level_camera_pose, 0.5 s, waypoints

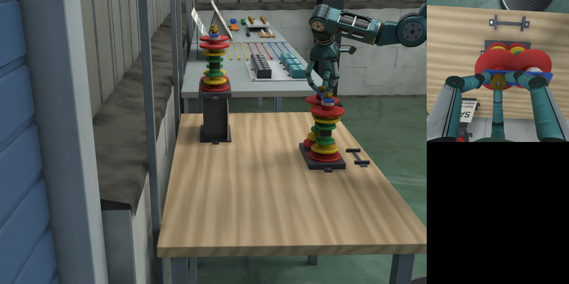R 361 407 1632, 0 100 0, -45 0 -89, 30, tips 0 -24 151, 20 12 152, -19 11 151. Base. Camera 650, 0 35 94, 100 1 0
R590602658500600500455500411030t500500500i500500500m500500500 B500500500

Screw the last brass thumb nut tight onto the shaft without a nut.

R591602658500600500551500414029t500501501i499499501m500500501
